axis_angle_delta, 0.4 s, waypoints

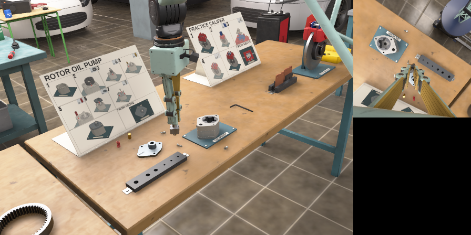R 794 -254 130, 0 1 -100, -43 90 1, 12. Base. Camera 60 378 644, 66 -58 -47, -68 -73 -6

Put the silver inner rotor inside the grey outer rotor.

position: -1.4 -14.1 1.8; rotation: -0.82 -0.03 0.57 0.9; gripper: 0.0
base: 0.0 0.0 0.0
